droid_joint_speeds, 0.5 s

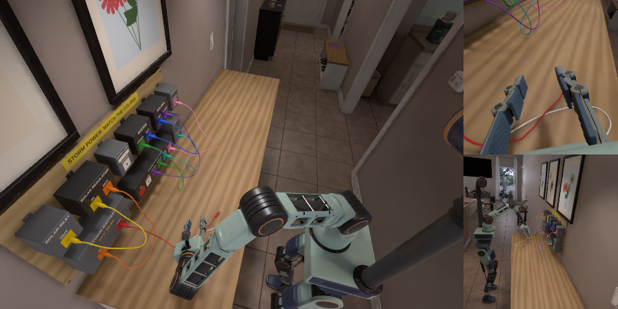R joints -31 59 4 90 117 -82 128, 536 52 124, 22 -89 -40, -85 -38 36, 50. Torso joints 444. Base. Camera 342 470 992, 12 -69 -71, -97 -24 7

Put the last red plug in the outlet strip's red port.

[0.31, 0.03, -0.04, -0.22, 0.55, -0.01, 0.55, 0.64, 0.000, 0.000, 0.000, 0.000]
